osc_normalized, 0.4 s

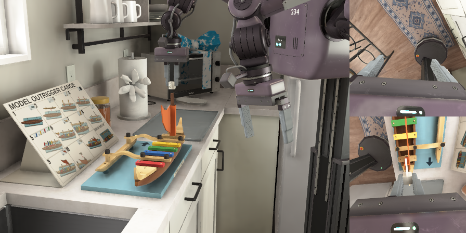R 452 -209 265, -1 0 -100, 83 -56 -1, 19. L 426 349 233, -18 12 -98, 19 -97 -16, 110. Base. Camera 904 1062 487, -33 -91 -25, -94 34 0

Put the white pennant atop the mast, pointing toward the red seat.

[-0.006, -0.006, -0.112, 0.000, 0.000, 0.000, 0.72, 0.000, 0.000, 0.000, 0.000, 0.000, 0.000, -1.00, 0.000, 0.000, 0.000]
